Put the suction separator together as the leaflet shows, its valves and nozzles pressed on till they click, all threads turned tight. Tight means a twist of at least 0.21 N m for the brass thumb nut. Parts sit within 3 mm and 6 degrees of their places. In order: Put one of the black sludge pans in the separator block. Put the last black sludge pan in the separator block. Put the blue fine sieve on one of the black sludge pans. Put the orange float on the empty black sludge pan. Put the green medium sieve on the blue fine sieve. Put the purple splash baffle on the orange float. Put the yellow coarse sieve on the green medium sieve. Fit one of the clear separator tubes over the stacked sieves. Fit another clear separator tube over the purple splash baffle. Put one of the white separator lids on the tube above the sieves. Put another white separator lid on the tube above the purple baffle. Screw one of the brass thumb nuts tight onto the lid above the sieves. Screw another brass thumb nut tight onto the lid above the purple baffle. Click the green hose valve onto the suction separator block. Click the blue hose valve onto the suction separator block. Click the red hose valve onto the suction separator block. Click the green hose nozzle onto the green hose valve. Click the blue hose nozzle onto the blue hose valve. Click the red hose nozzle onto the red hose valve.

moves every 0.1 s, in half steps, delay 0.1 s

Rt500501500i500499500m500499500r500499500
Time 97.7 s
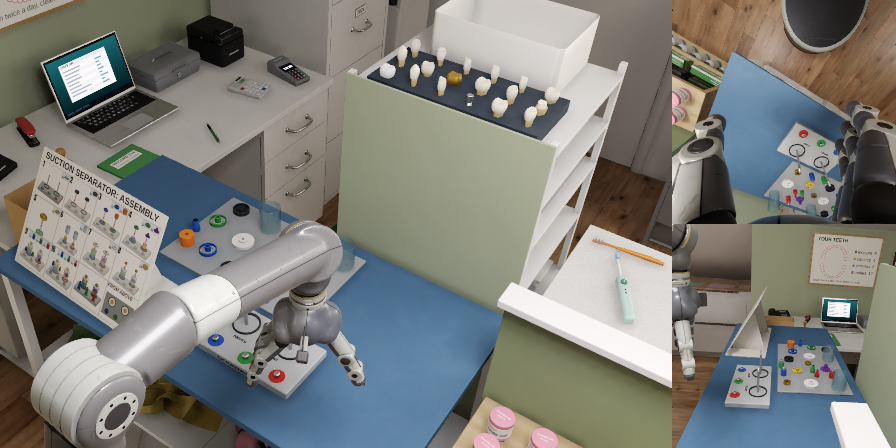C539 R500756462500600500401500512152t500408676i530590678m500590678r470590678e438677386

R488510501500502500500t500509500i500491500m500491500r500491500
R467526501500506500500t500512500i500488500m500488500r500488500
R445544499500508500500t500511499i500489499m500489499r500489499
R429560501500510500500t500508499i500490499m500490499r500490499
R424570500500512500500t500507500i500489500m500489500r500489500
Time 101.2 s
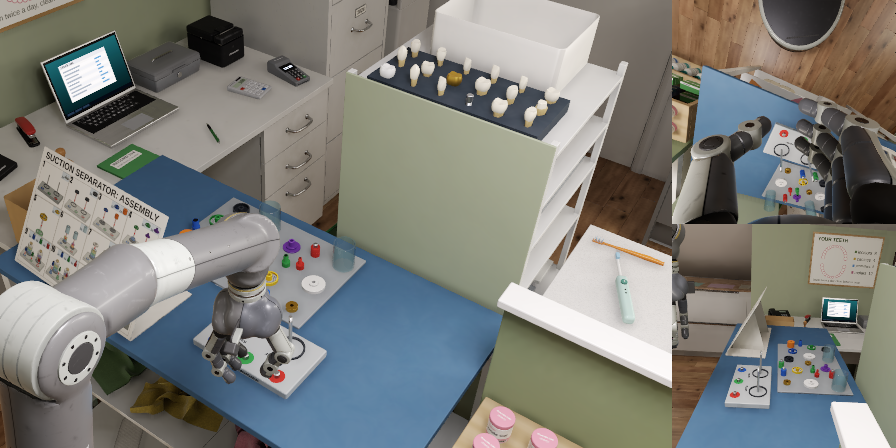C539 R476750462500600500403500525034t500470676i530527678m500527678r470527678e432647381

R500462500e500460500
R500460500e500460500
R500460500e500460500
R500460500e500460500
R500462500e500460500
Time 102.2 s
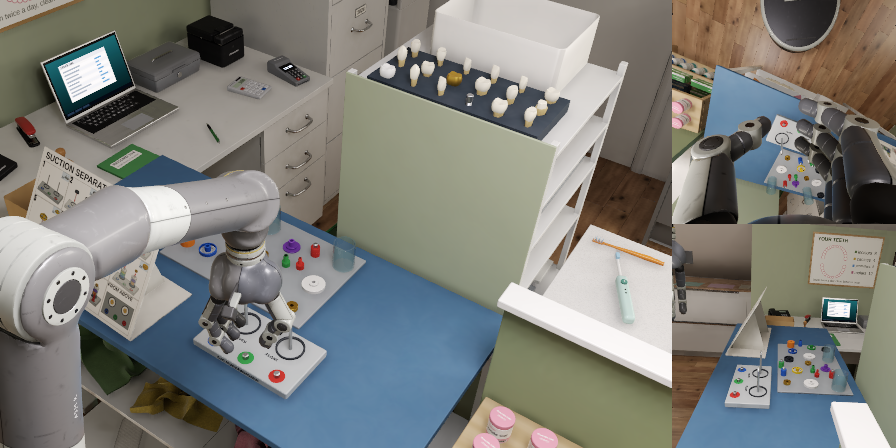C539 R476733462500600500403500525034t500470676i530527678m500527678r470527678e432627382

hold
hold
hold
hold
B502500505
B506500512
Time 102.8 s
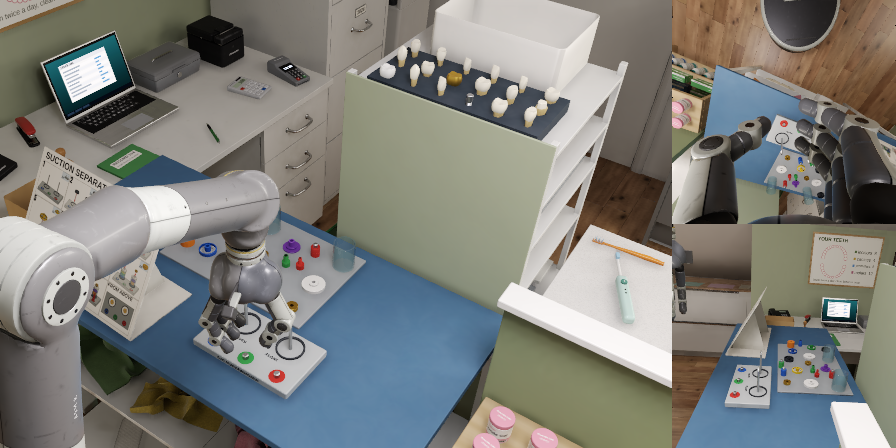C539 R476733463500600500403500525034t500470676i530527678m500527678r470527678e432628382

B511500520
R498500502 B515500528
R498500502 B519501535
B522501542
B526501548
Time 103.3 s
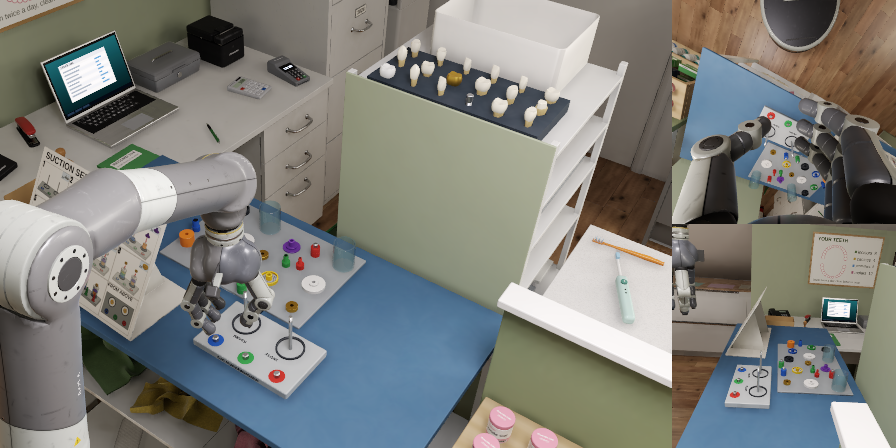C539 R463733477500600500401500513034t500470676i530527678m500527678r470527678e429628392

B529501555
R498500502 B532502561
B535502566
B538502569
B539503573
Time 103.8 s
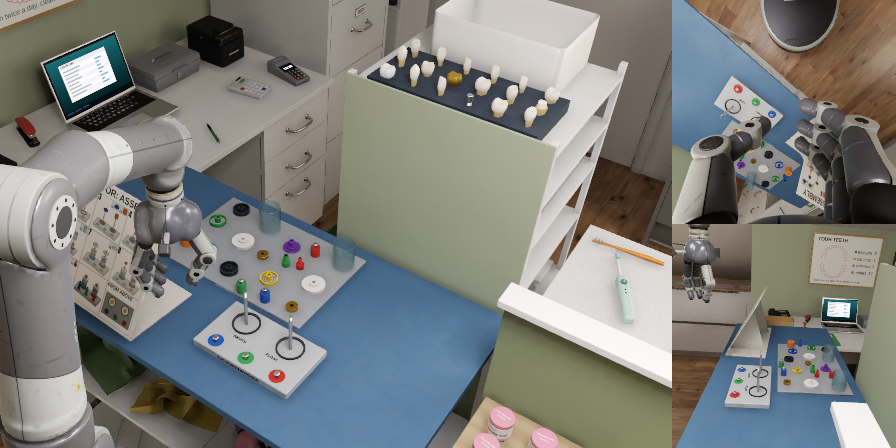C539 R433733501500600500401500490034t500470676i530527678m500527678r470527678e420628410

R498500500 B541503578
B542503579
B543503580
B543504582
B544504582
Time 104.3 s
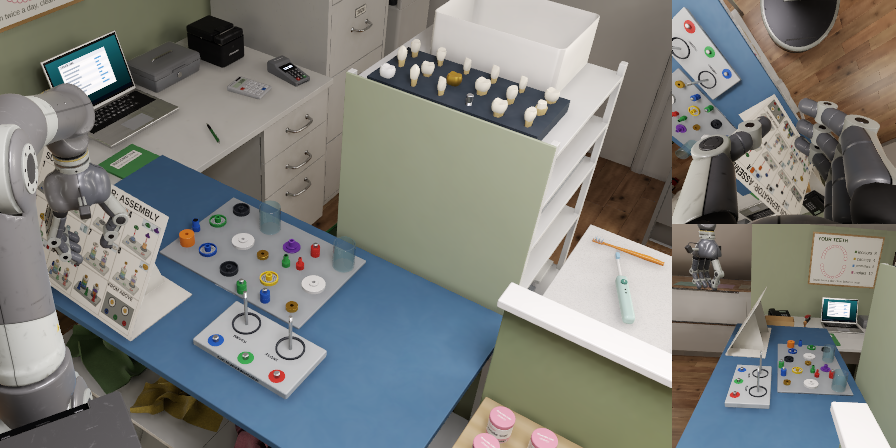C539 R387733520500600500409500460034t500470676i530527678m500527678r470527678e402628430

B544504580
B543503578
B541503576
B539503574
B538503571
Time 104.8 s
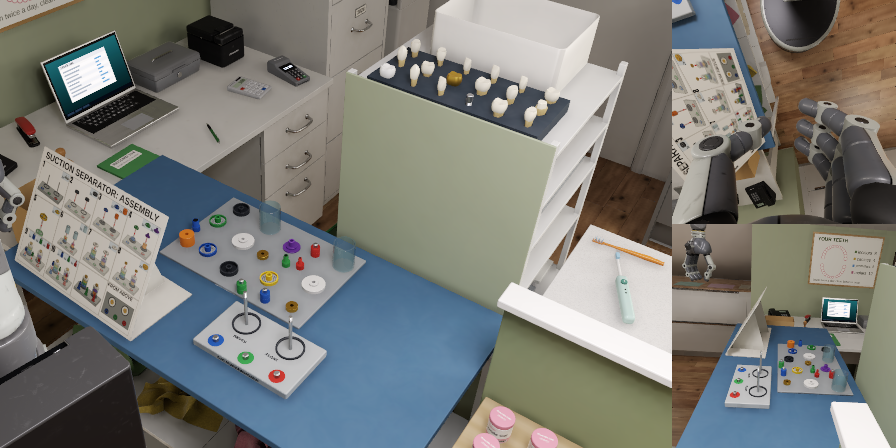C539 R342733525500600500423500436034t500470676i530527678m500527678r470527678e384628441

B536503567
B533503562
B530502555
B527502548
R503500500 B524502543
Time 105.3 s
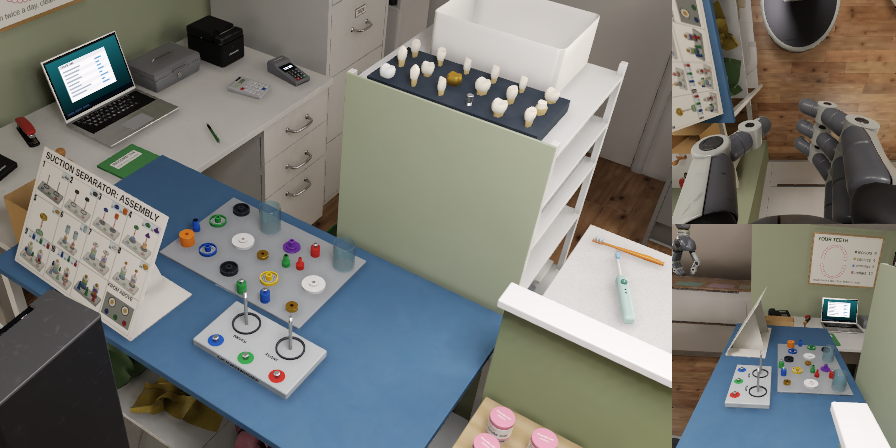C539 R300733518500600500442500419034t500470676i530527678m500527678r470527678e360628448

B520502537
R503498501 B516501529
R503498501 B512501522
B508501516
R501500502 B503501509
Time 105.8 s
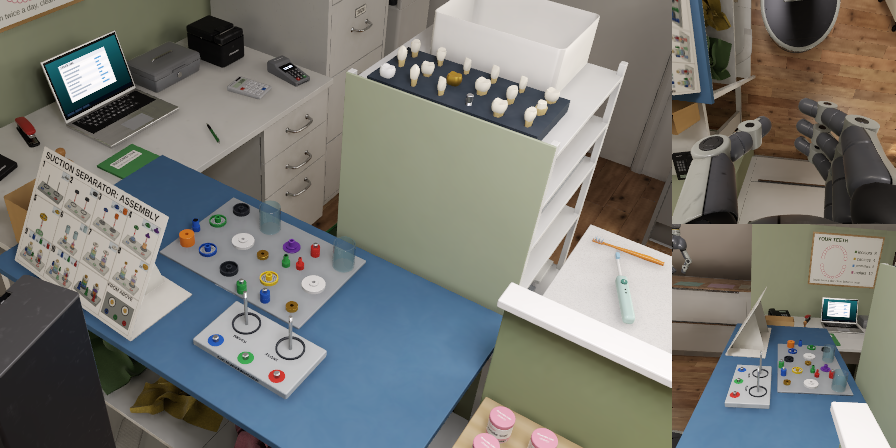C539 R284733513500600500451500413034t500470676i530527678m500527678r470527678e351628449

B500501502
B500501496
B501501488
B502501480
B503501473
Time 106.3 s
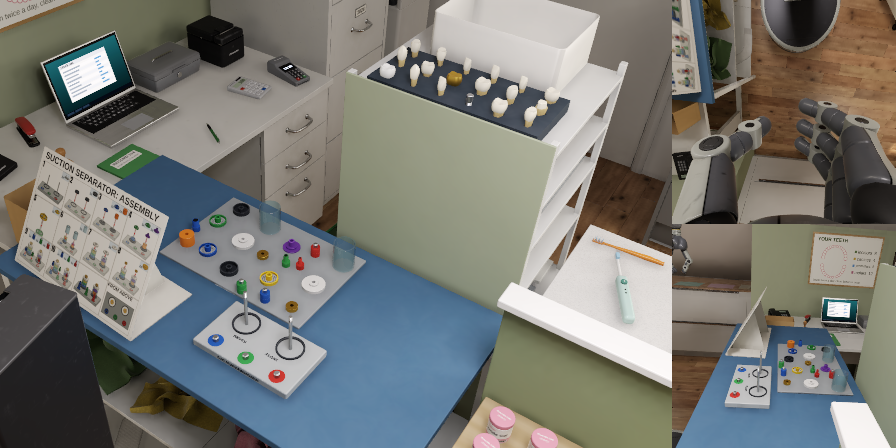C539 R286733516500600500448500415034t500470676i530527678m500527678r470527678e351628450

R503500501 B504501467
B504501461
B505501455
B506501449
R501500502 B506501443
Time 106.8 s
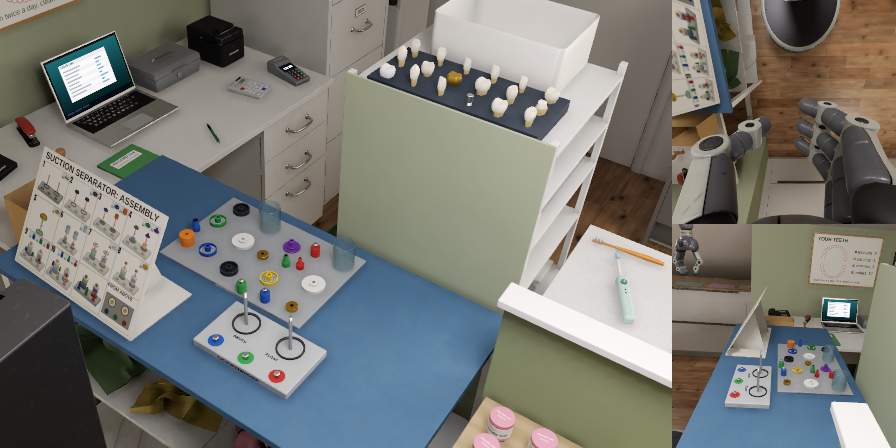C539 R298733530500600500435500424034t500470676i530527678m500527678r470527678e351628455

B507501438
B508501435
B508501429
B508501424
B509500421
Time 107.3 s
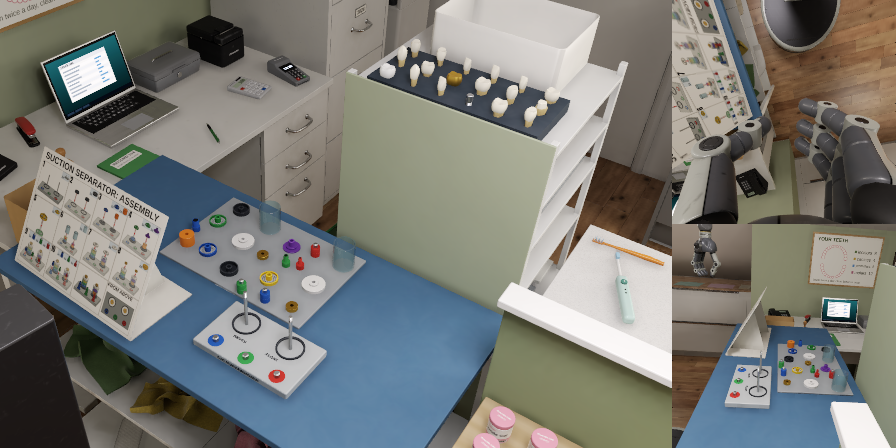C539 R321733548500600500419500442034t500470676i530527678m500527678r470527678e354628462

B509500418
B509500416
B510500414
B510500413
R502500501 B510500411
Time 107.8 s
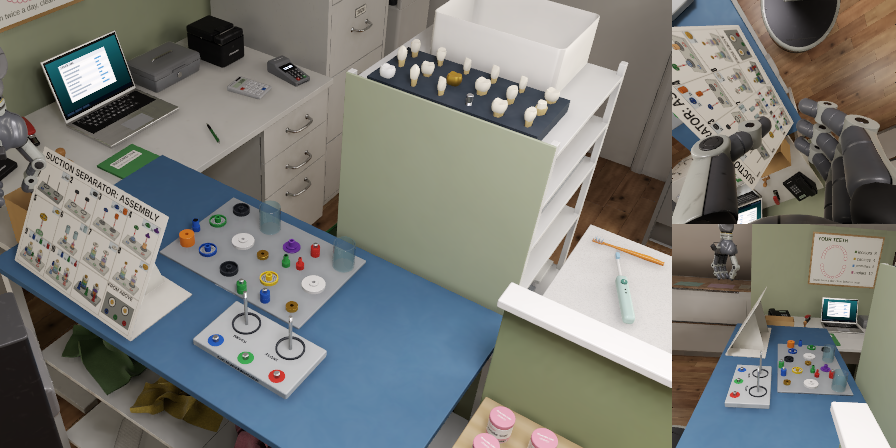C539 R354733561500600500405500469034t500470676i530527678m500527678r470527678e360628470

B510500411
B510500411
B510500412
B510500413
B510501415
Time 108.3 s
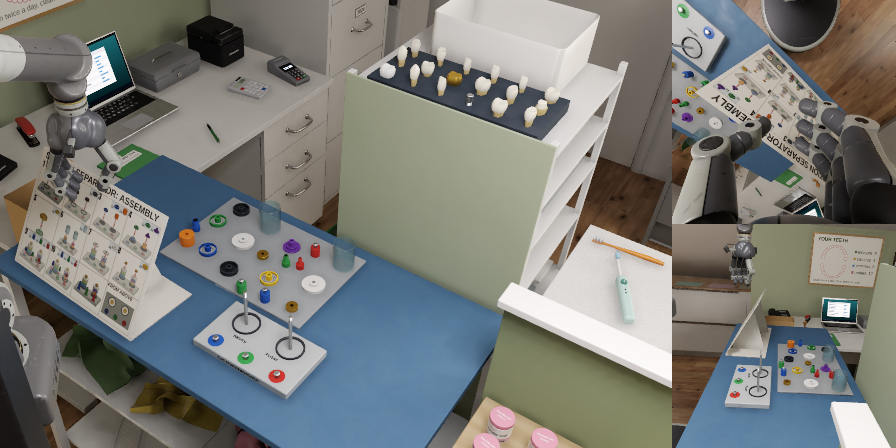C539 R388733564500600500400500497034t500470676i530527678m500527678r470527678e366628474

B510501417
B509501420
B509501422
B509501427
R498500500 B508501431
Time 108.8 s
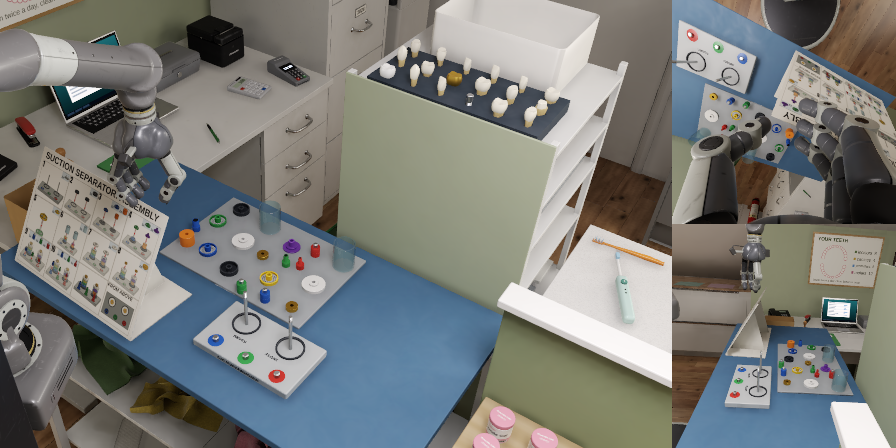C539 R421733557500600500403500526034t500470676i530527678m500527678r470527678e375628477

B507501436
B507501442
B507501447
B507501453
B506501459
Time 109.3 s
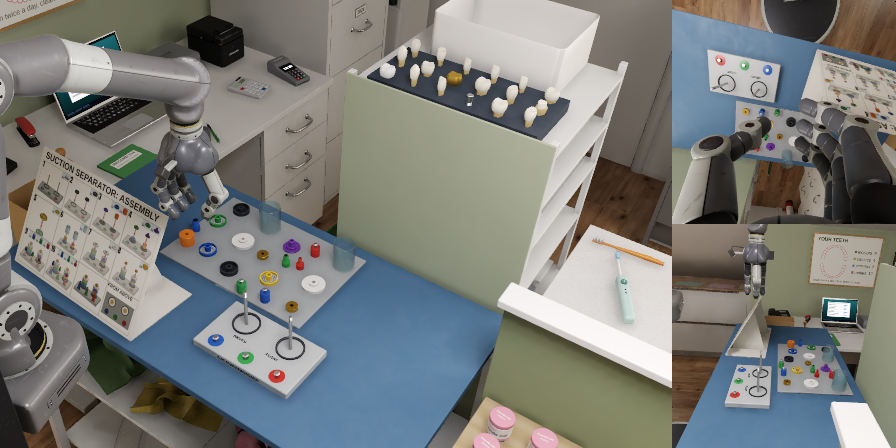C539 R445733545500600500412500547034t500470676i530527678m500527678r470527678e382628478

B505501465
R498500501 B504502473
B503502480
B502502487
R498498501 B501502494
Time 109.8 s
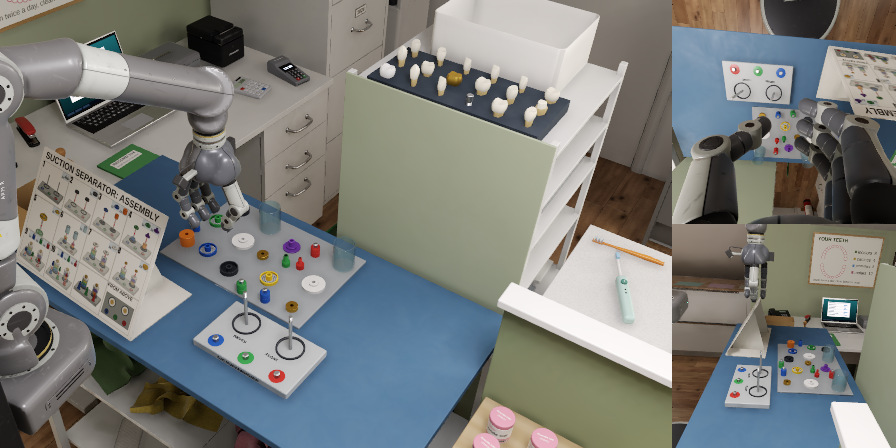C539 R454733539500600500417500556034t500470676i530527678m500527678r470527678e385628478

hold
hold
hold
hold
hold
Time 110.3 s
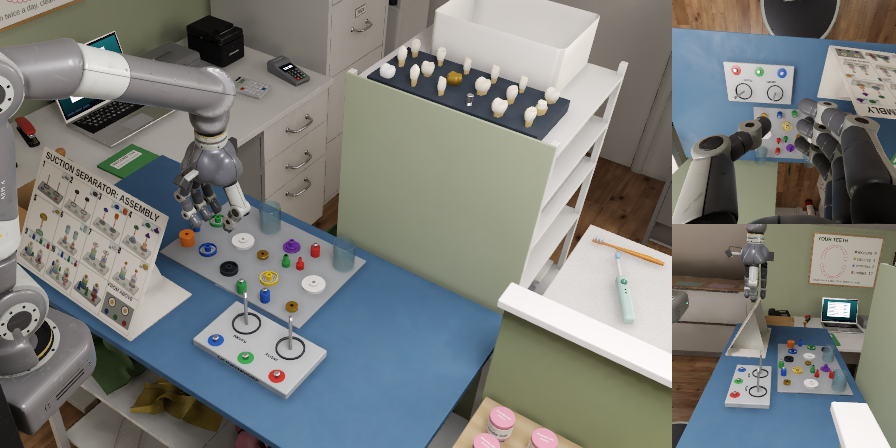C539 R454733539500600500417500556034t500470676i530527678m500527678r470527678e385628478

R498516520 B500500500
R497536544
R495552569
R495562580
R494566586
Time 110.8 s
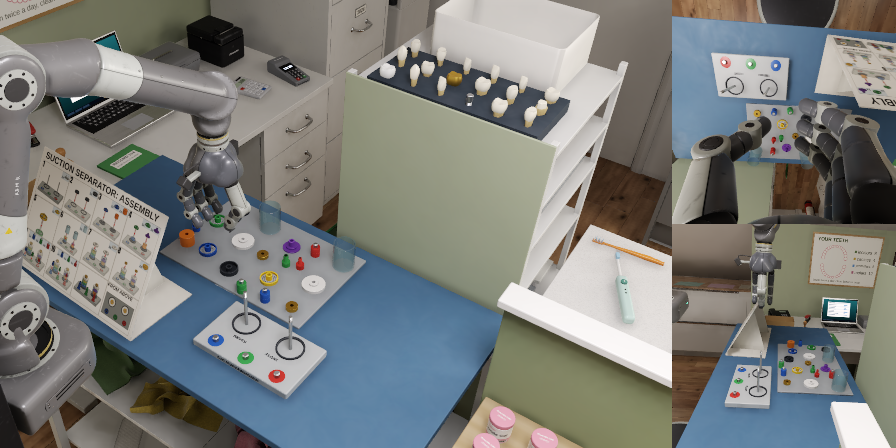C539 R453743552500600499417500556034t500470676i530527678m500527678r470527678e393630488

R494568586
R493572584
R494576581
R495578576
R495582571
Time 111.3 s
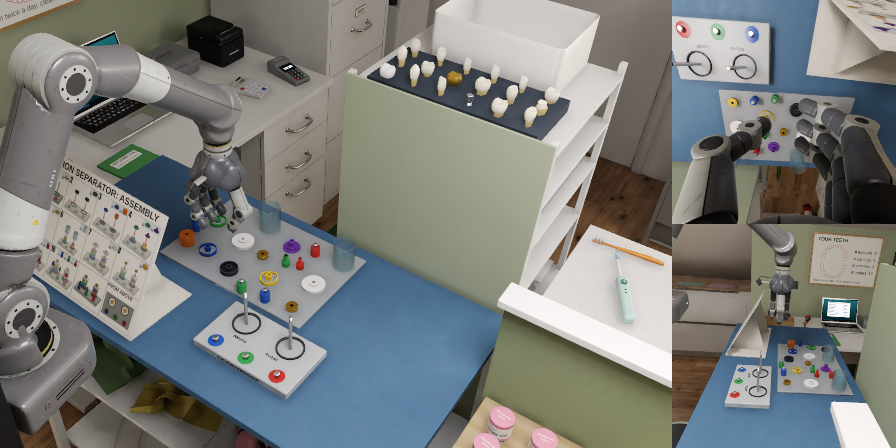C539 R451764575500600499417500556034t500470676i530527678m500527678r470527678e404640508

R497588563
R496594554
R497598542
R500598531
R500580519
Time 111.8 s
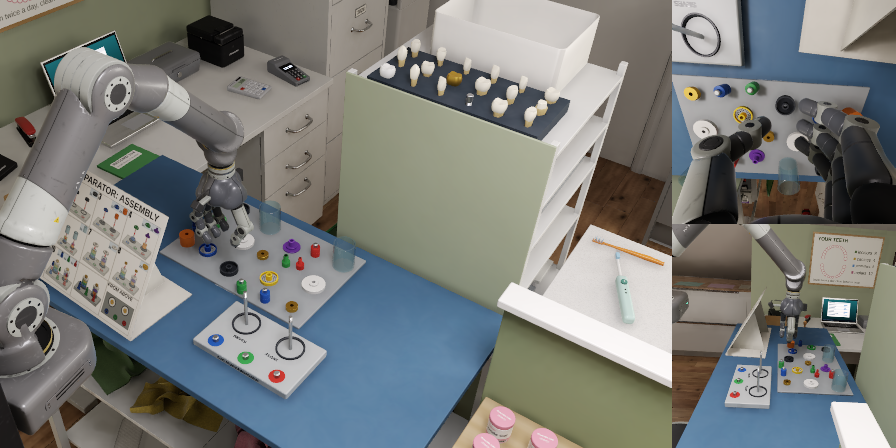C539 R450790589500600499417500556034t500470676i530527678m500527678r470527678e412656526

R500556507
R500526500
R501508497
hold
R500500500
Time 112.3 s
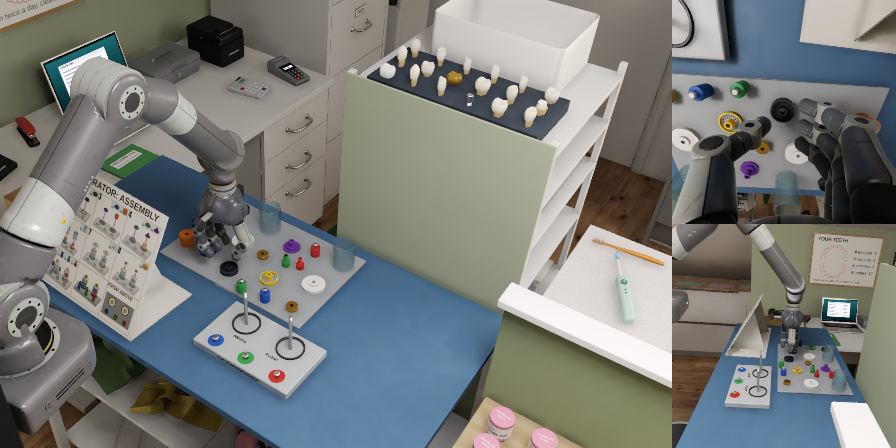C539 R450798589500600500417500556034t500470676i530527678m500527678r470527678e414659529

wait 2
R500520500
R501540502
R503546501
R503538501
R500522500
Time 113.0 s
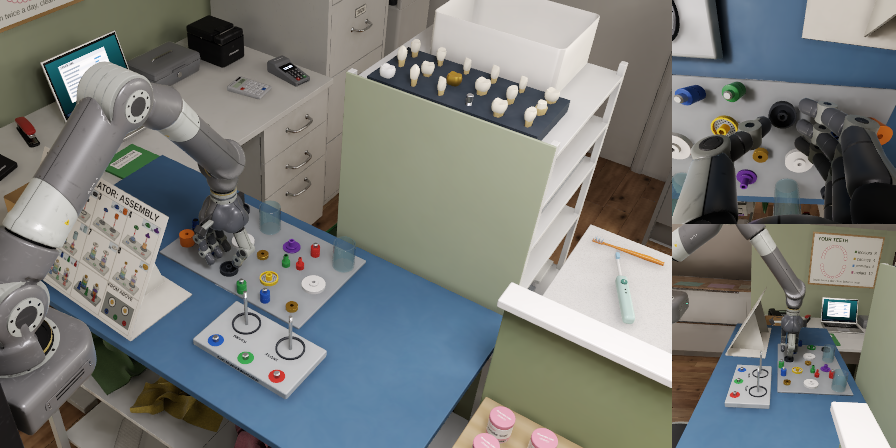C539 R451805590500600499417500556034t500470676i530527678m500527678r470527678e417665532

hold
R500500500
hold
hold
Rt500508500i500491500m500491500r500491500
Rt500511500i500488500m500488500r500488500
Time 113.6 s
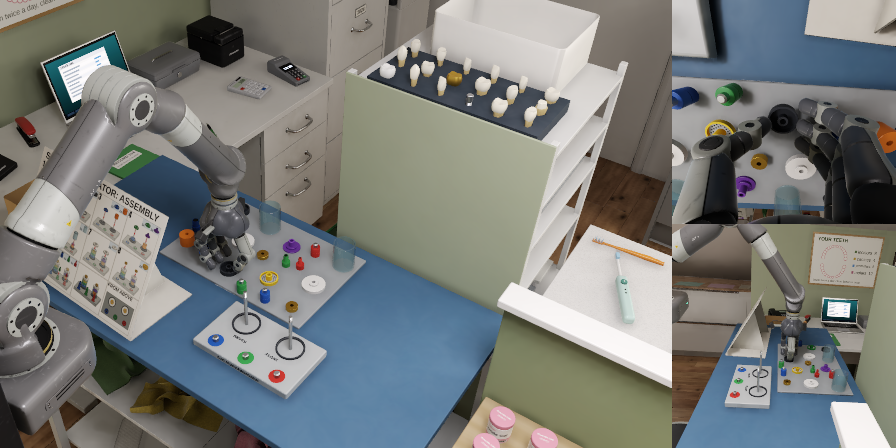C539 R451807590500600500417500556031t500472676i530526678m500526678r470526678e417665532

Rt500511500i500487500m500487500r500487500
Rt500506501i500494500m500494500r500494500
Rt500502499i500500499m500497498r500500499
Rt500505498i500500499m500495498r500500499
Rt500508496i500498499m500493497r500498499
Rt500509496i500497499r500497499
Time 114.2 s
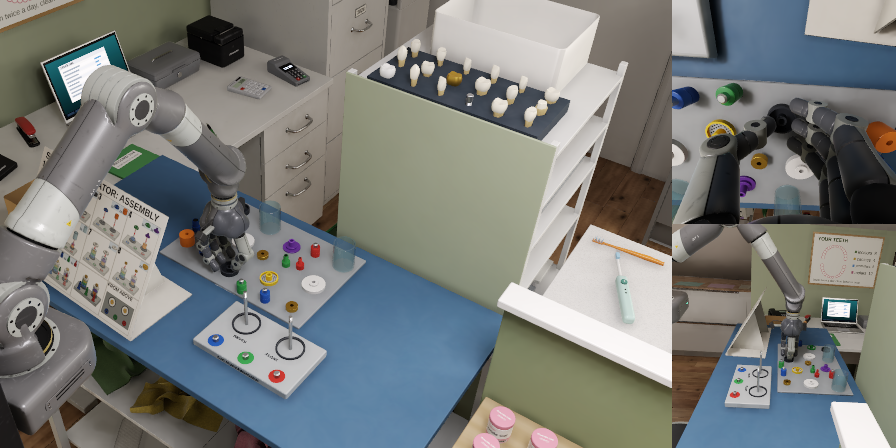C539 R451807590500600500417500556021t500477677i530516678m500521679r470516678e417665532

hold
R500498500
hold
R500496500
R499484498
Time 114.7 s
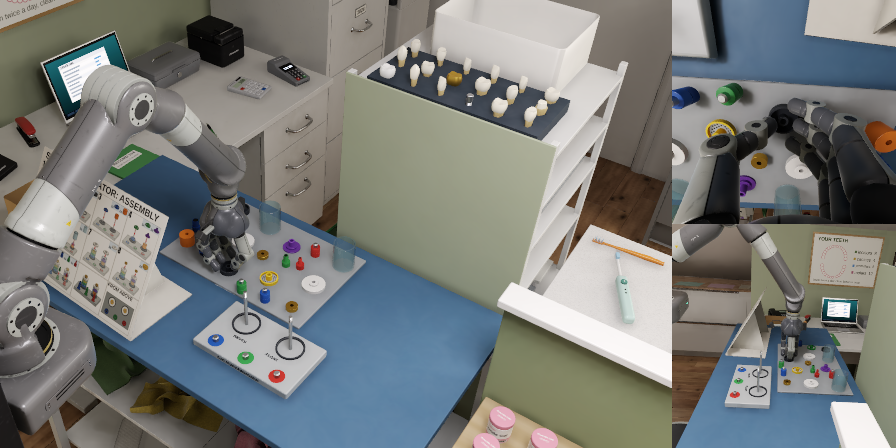C539 R451807590500600500417500556021t500479675i530513677m500523680r470513677e417665532

R501462497
R504440488
R510422470e481450458
R515420451501500502500e484444447
R521428435
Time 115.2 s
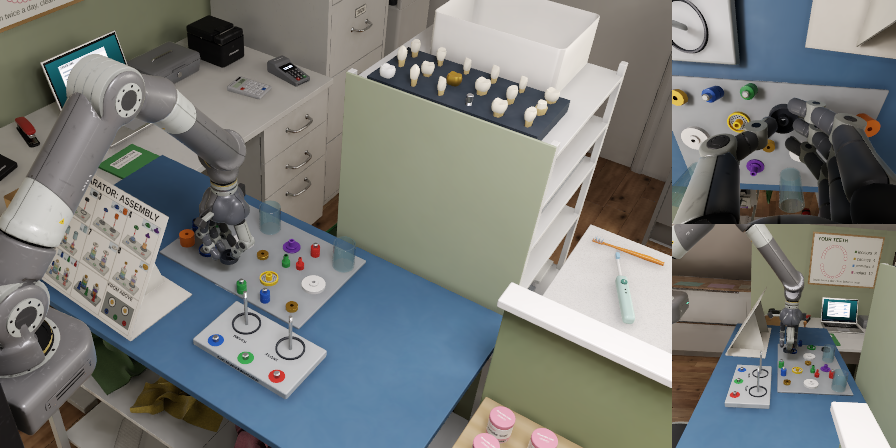C539 R452790584500600501417500556021t500479675i530513677m500523680r470513677e413654523

R527442422499502503500
R529454414499502503500
R529464409
R530470407499500503500
R530474407
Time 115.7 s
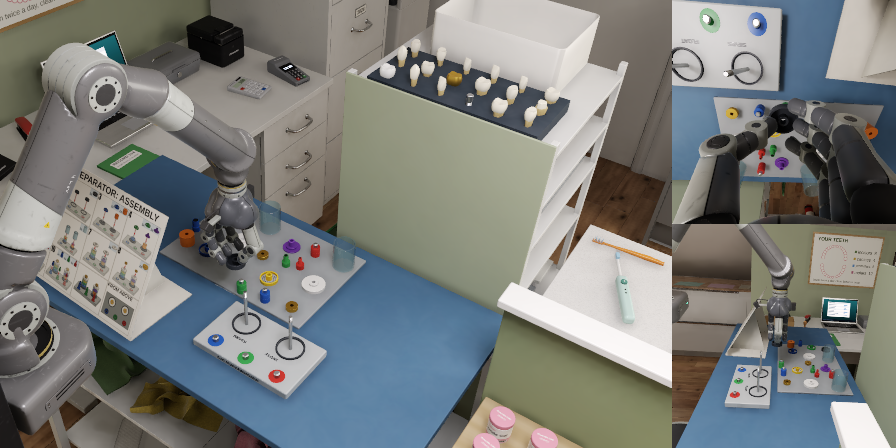C539 R460778560499600502417498556021t500479675i530513677m500523680r470513677e412642505

R529480409499500503500
R525488422
R518498442
R511504468500502500500
R504508488
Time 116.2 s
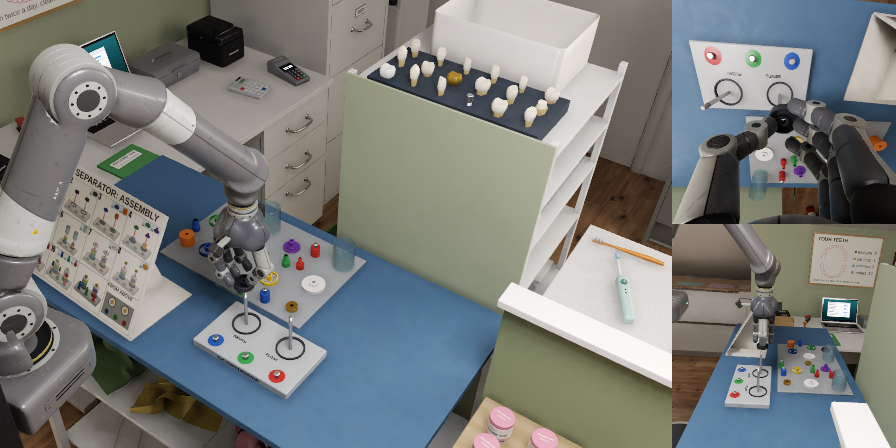C539 R466775542497600502418496557021t500479675i530513677m500523680r470513677e412638495

R501508497
hold
R500502500
hold
hold
R501508502
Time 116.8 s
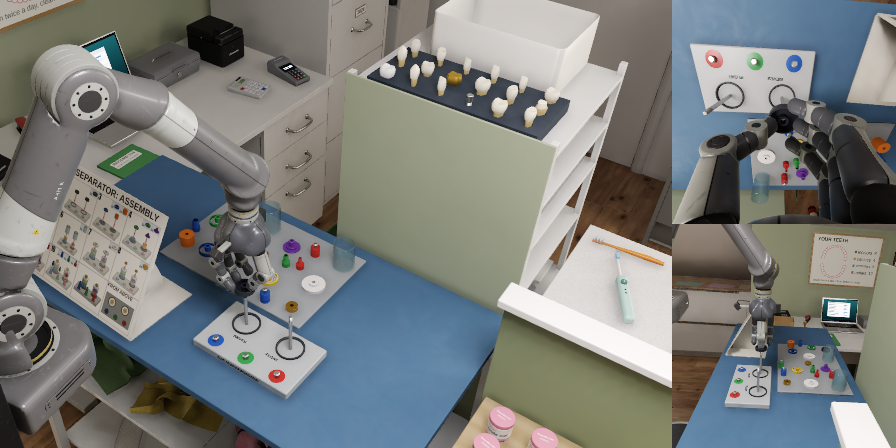C539 R466777542497600502418497557021t500479675i530513677m500523680r470513677e412639496

R501516502
R500528500
R500542500
R500560500
R500572500
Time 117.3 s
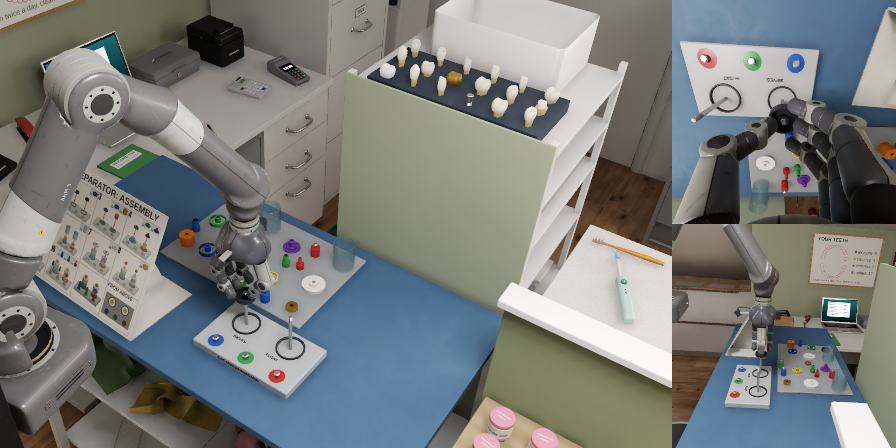C539 R466787542497600502418497557021t500479675i530513677m500523680r470513677e418643500

R500574500
R499570498
R499552498
R500532500
R500516500
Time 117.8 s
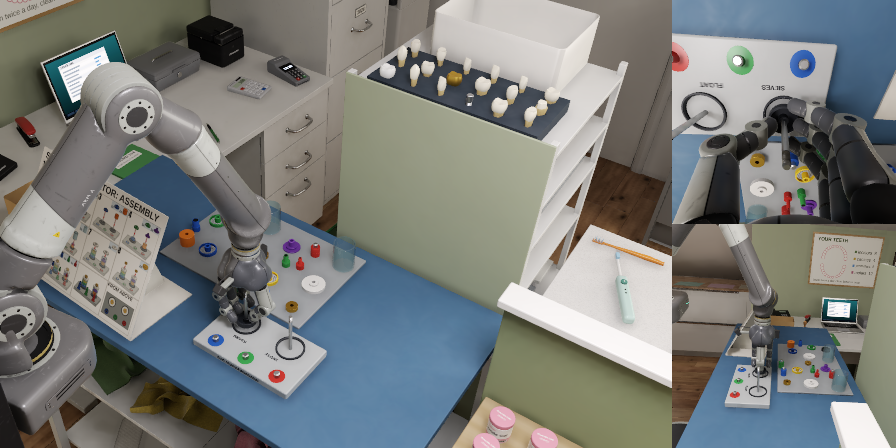C539 R466802542497600502418497557021t500479675i530513677m500523680r470513677e426650505

hold
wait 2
Rt500506498i500501500m500492497r500501500
Rt500500499i500506501m500497498r500506501
Rt500494500i500512501m500503498r500512501
Rt500491501i500513501m500505499r500513501
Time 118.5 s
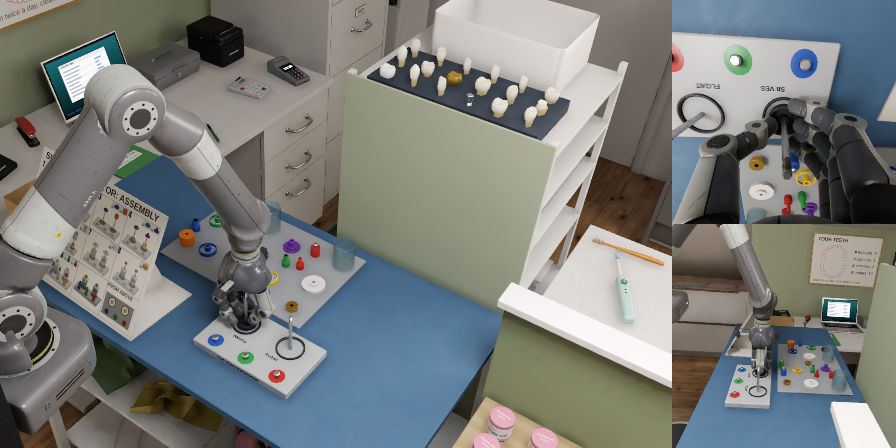C539 R466803542497600502418497557021t500479675i530515677m500523679r470515677e427651506

R500500500m500505499
Rm500503500
Rt500498500
hold
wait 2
R500486500
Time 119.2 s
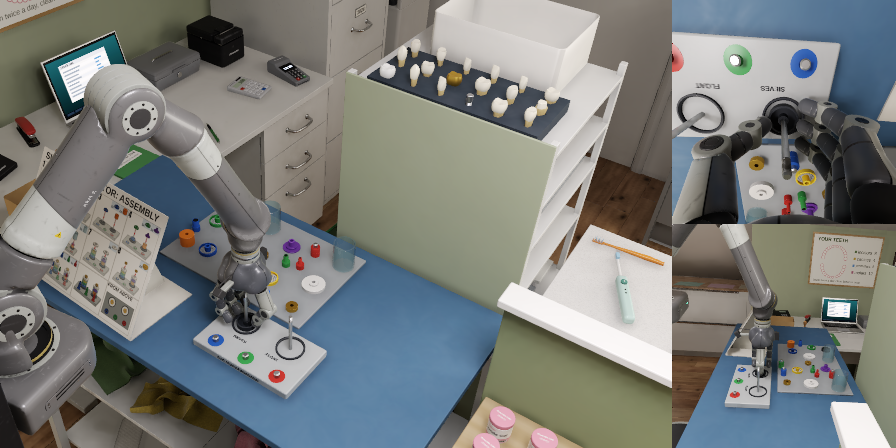C539 R466803542497600502418497557034t500470676i530527678m500527678r470527678e427651506

R500460500
R498432501e460464477
R498408501e449456470
R496400517e447458471
R495408541500502500500e454470486
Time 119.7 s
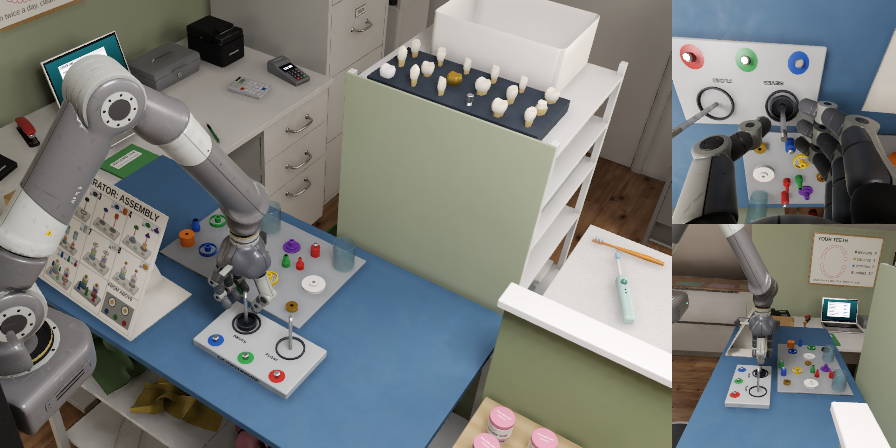C539 R466787542498600503418497557034t500470676i530527678m500527678r470527678e416642499

R492434568500506500500e469490510
R489470593500508500500
R488498606501508497500
R485512610501506497500
R484516608502506496500
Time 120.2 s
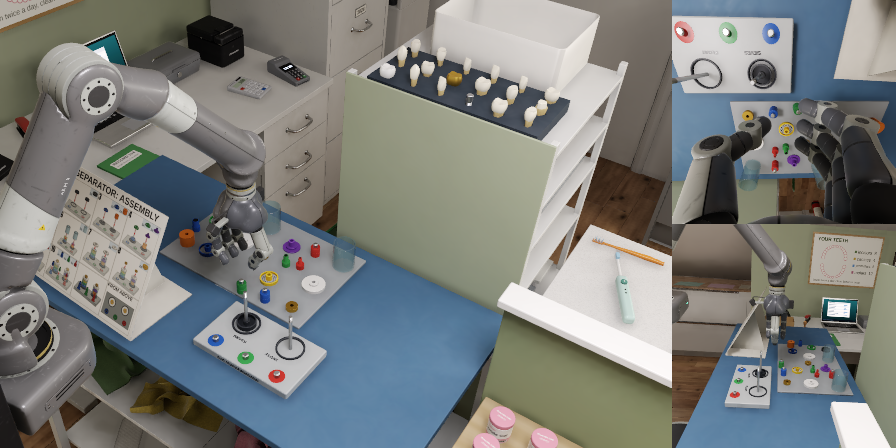C539 R463776565499600503421498562034t500470676i530527678m500527678r470527678e412644509

R486518607502508496500
R486518607502508496500
R486518607502508496500
R486516607504506495500
R485516605505506497500
